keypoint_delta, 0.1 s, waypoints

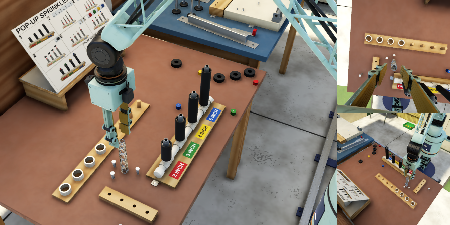R -158 913 853, 1 100 1, 48 -1 88, 54. Camera 1109, 0 69 72, 100 0 0

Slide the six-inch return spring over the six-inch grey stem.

R502500501501499503497500496
